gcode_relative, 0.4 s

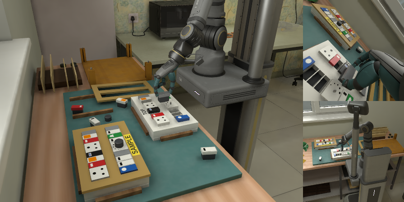R 358 189 925, 1 0 -100, 100 3 1, 24, tips 13 14 104, 13 64 105, 6 38 52. Base. Camera 681 949 1321, -30 -83 -46, -94 34 0

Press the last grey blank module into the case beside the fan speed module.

G91 G1 X-17.3 Y12.5 Z-14.4 A0.1 B0.1 C-0.9 S9.2
